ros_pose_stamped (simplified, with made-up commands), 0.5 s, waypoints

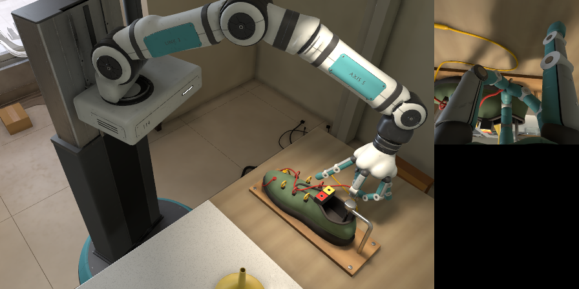R 700 123 65, -11 -27 -96, 41 -89 20, 2, tips 0 -8 133, 95 -31 143, 5 5 131, -7 9 134, -97 -31 142. Base. Camera 730 -590 825, -39 61 -69, 84 54 0
pose: {position: {x: 0.7002, y: 0.1232, z: 0.0648}, orientation: {x: 0.968, y: 0.202, z: -0.084, w: 0.120}}
gripper: {position: 0.0018}
thumb: {thumb_x: 0.0000, thumb_y: -0.0084, thumb_z: 0.1333}
index: {index_x: 0.0946, index_y: -0.0306, index_z: 0.1434}
middle: {middle_x: 0.0054, middle_y: 0.0047, middle_z: 0.1312}
ring: {ring_x: -0.0065, ring_y: 0.0089, ring_z: 0.1337}
little: {little_x: -0.0966, little_y: -0.0311, little_z: 0.1423}
base: {forward: 0.0000, left: 0.0000, turn_left: 0.000}

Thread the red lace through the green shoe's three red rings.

pose: {position: {x: 0.6895, y: 0.1226, z: 0.0518}, orientation: {x: 0.994, y: 0.028, z: -0.049, w: 0.096}}
gripper: {position: 0.0004}
thumb: {thumb_x: 0.0000, thumb_y: -0.0009, thumb_z: 0.1268}
index: {index_x: 0.0999, index_y: -0.0326, index_z: 0.1393}
middle: {middle_x: 0.0013, middle_y: 0.0026, middle_z: 0.1283}
ring: {ring_x: -0.0015, ring_y: 0.0019, ring_z: 0.1272}
little: {little_x: -0.0994, little_y: -0.0320, little_z: 0.1402}
base: {forward: 0.0002, left: 0.0000, turn_left: 0.000}
